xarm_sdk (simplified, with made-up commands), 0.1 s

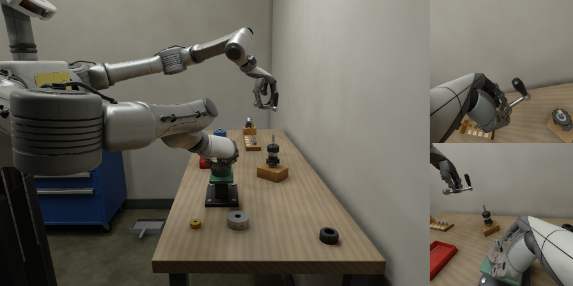R 603 -81 121, 4 68 -73, 100 -6 -1, 32, tips 13 17 134, 16 84 135, 7 48 72, -11 44 63. L 799 159 251, 0 0 -100, -93 -36 0, 23, tips 15 -31 134, 26 -71 136, 7 -69 135, -11 -47 60. Camera 523 -889 413, 7 96 -28, 100 -9 -3
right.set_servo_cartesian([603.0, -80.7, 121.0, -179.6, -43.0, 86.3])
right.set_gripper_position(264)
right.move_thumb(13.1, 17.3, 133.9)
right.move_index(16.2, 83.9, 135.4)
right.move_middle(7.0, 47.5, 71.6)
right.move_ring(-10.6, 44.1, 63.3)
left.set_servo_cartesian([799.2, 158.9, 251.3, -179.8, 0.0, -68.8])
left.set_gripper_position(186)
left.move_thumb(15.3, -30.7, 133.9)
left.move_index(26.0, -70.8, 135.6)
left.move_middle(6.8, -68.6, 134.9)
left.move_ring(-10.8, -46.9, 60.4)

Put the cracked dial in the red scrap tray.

right.set_servo_cartesian([602.9, -80.6, 137.0, -179.7, -43.1, 86.4])
right.set_gripper_position(141)
right.move_thumb(15.0, 41.8, 129.0)
right.move_index(18.8, 59.8, 130.4)
right.move_middle(7.0, 47.5, 68.6)
right.move_ring(-10.6, 44.9, 61.3)
left.set_servo_cartesian([798.7, 158.9, 252.7, -179.8, -0.1, -68.8])
left.set_gripper_position(62)
left.move_thumb(15.3, -52.8, 126.9)
left.move_index(23.6, -57.2, 131.1)
left.move_middle(6.8, -60.2, 131.7)
left.move_ring(-10.8, -46.2, 60.7)
